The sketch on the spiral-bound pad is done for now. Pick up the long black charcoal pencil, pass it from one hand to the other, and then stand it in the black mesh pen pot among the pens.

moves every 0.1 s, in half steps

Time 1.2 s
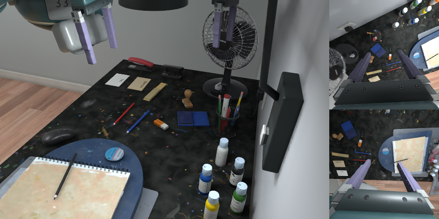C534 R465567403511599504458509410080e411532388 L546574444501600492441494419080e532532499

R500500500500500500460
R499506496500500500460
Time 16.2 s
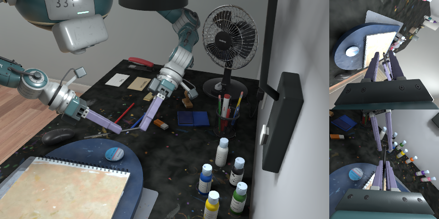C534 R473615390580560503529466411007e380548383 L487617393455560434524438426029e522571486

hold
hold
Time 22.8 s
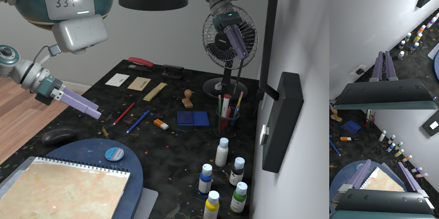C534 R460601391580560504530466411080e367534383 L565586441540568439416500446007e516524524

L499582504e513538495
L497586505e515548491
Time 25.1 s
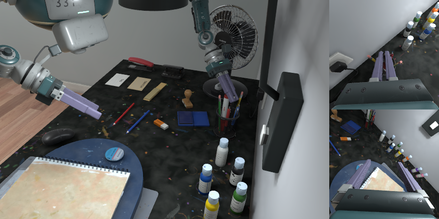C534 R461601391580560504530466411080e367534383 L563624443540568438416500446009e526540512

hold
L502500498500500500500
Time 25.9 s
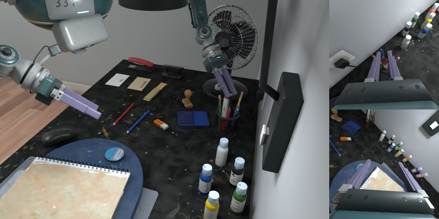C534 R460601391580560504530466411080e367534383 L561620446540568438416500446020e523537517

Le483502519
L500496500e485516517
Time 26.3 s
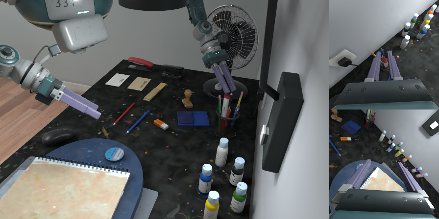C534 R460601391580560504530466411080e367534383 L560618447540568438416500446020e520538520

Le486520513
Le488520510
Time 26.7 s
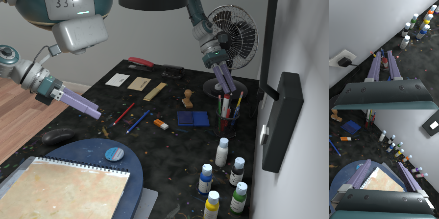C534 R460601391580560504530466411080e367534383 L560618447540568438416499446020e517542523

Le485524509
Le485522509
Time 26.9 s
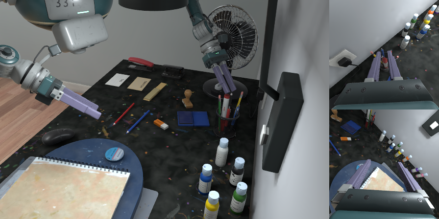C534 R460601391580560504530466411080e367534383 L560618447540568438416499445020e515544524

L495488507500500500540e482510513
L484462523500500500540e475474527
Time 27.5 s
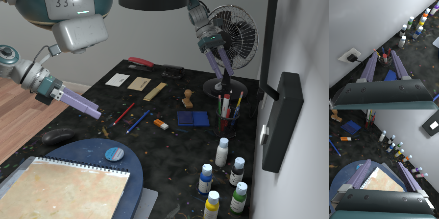C534 R460601391580560504530466411080e367534383 L556605454539568438416500446045e508534531

L494480509500500500535
L498492502
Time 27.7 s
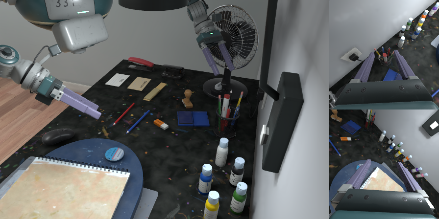C534 R460601391580560504530466411080e367534383 L555603456540568439416500446063e507531532

hold
hold
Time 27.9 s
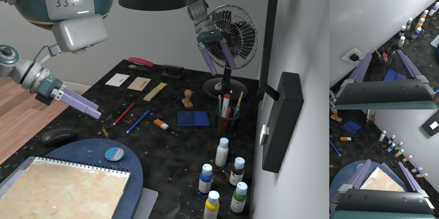C534 R460601391580560504530466411080e367534383 L555603456539568439416500446080e507531532

hold
hold
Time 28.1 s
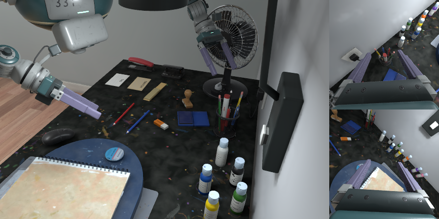C534 R460601391580560504530466411080e367534383 L555603456539568439416500446080e507531532

hold
hold
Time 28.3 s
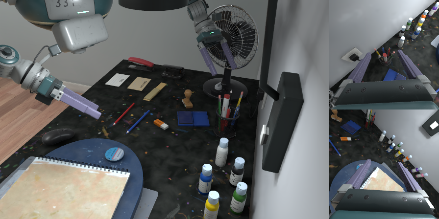C534 R460601391580560504530466411080e367534383 L555603456539568438416500446080e507531532

hold
hold
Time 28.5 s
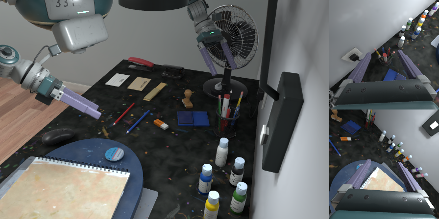C534 R460601391580560504530466411080e367534383 L555603456539568438416500446080e507531532

hold
hold
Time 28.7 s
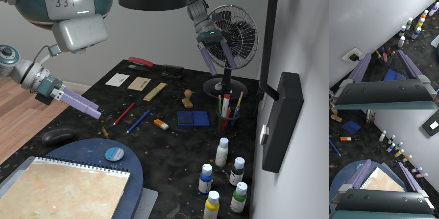C534 R460601391580560504530466411080e367534383 L555603456539568438416500446080e507531532

done
